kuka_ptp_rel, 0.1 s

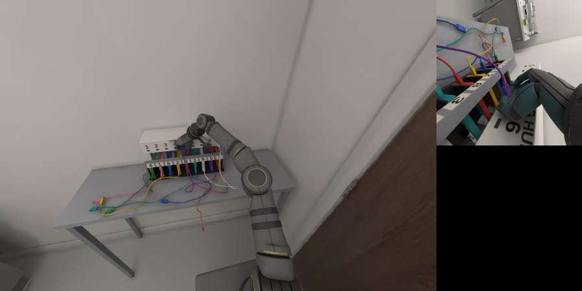R joints 17 65 83 45 -41 65 -78, 643 191 1030, 46 5 -89, -7 100 1, 5, tips 18 26 90, 15 50 92, 6 38 53. Torso joints 494. Base. Camera 25 140 1482, 79 -17 -59, -21 -98 0

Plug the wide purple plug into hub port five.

PTP_REL {A1 0.92, A2 -0.38, A3 0.02, A4 1.79, A5 -0.08, A6 -0.99, A7 0.69}
GRIP(6.8)
